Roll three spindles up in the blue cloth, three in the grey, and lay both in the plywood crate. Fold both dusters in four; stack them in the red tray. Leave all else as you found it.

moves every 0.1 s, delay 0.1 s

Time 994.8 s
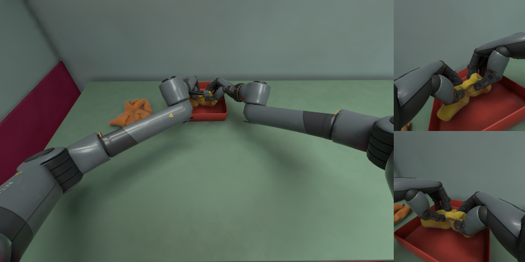C549 R511617399433573511490477597002t517539622i524557624m506557624r487554622e593565298 L500616398523592531497532405001t516461622i524445624m506443625r487449621e423588296 E500549

R502502495498501500500 L501502496498501500500
R502503495498501500500 L502503496498501500500
R502503495498502500500 L502503496498501500500
R501503495497502500500 L501503496497502500500e497496502
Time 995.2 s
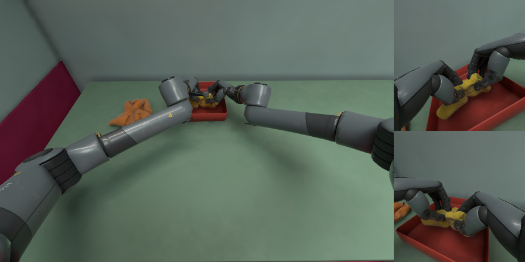C549 R512618397433574510492479598002t517539622i524557624m506557624r487554622e595565297 L500617396525593528496529405001t516461622i524445624m506443625r487449621e422588296 E500549

R501502495497501500500 L501502496497502500500e497495502
R502502496498501500500 L502502496497502500500
R502503496498502500500 L502502496
R501503495497502500500 L501502496498501500500
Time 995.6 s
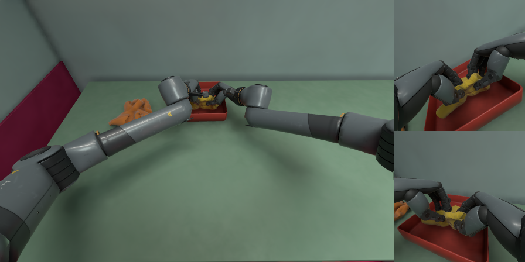C549 R513620395433574509494483598002t517539622i524557624m506557624r487554622e596565297 L501618394525594523493525403001t516461622i524445624m506444625r487449621e422586296 E500549

R501501496 L501502497498501500500
R500501497499500499500 L501501498498501500500
R500501498499500499500
hold
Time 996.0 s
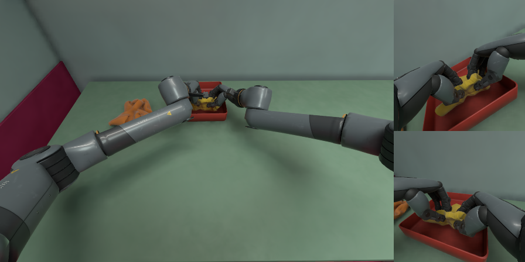C549 R513621393434575508496486599002t517539622i524557624m506557624r487554622e597564296 L501619393526595520492523403001t516461622i524445624m506444625r487449621e422586296 E500549

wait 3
Rt500503499i500498500m500501500r500502500
Rt500495501i500505501m500506501r499508500
Rt500488502i501510501m500510501r499513500
Rt500487502i501511501m500509501r499511499
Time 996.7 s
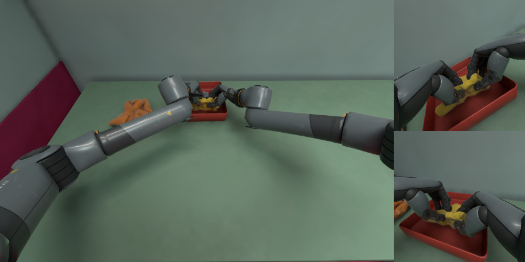C549 R513621393434575508496486599004t517538622i524558624m506559624r487557622e597564296 L501619393526595520492523403000t516461622i524445624m506444625r487449621e421586296 E500549

Ri501507500m500506500r499507499
Rt500496500i500502500r500503500
Rt500499500
hold
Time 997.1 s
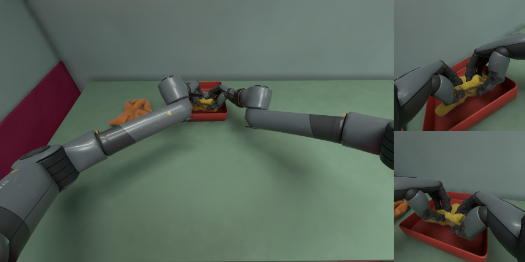C549 R513621393434575508496486599026t517525624i525568625m506568625r486568621e597564296 L501619393526595520492523403000t516461622i524445624m506444625r487449621e421586296 E500549

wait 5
R501499500
R501498500
R502497500 L500500499
R503496499
R503495499
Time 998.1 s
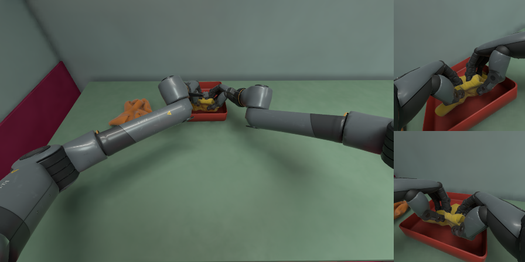C549 R513620393434575508496486599026t517525624i525568625m506568625r486568621e597563296 L501619393526595520492523403000t516461622i524445624m506444625r487449621e421586296 E500549

R503495500
R503495500 L500501500
R503495499
R503495499 L500500499
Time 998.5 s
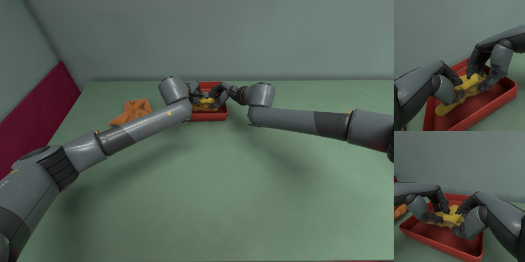C549 R515618393434575508496486599026t517525624i525568625m506568625r486568621e598561296 L501619393526595520492523403000t516461622i524445624m506444625r487449621e421586296 E500549

R503495500
R503495500 L500500499
R503495499
R503495499
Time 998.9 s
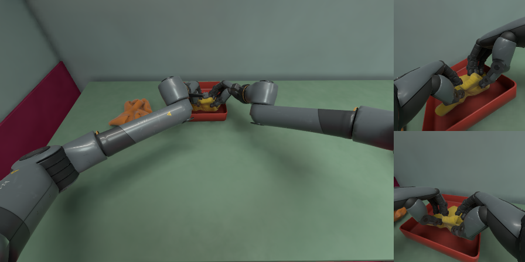C549 R516616393434575508496486599026t517525624i525568625m506568625r486568621e599559295 L501619393526595520492523403000t516461622i524445624m506444625r487449621e421586296 E500549

R504495499 L500500499
R504495500
R503496500
R503496499 L500501500
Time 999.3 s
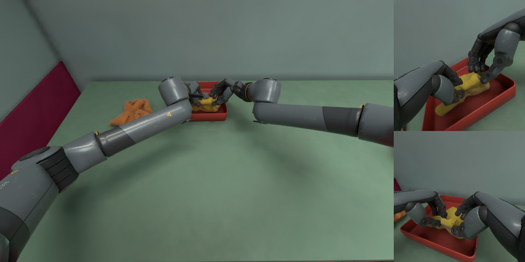C549 R518614393434575508496486599026t517525624i525568625m506568625r486568621e600556295 L501620393526595520492523403000t516461622i524445624m506444625r487449621e421586296 E500549

R504496499500500499500 L500501499499500501500
R505496500
R504496499499500499500
R504496499 L500500500500500501500
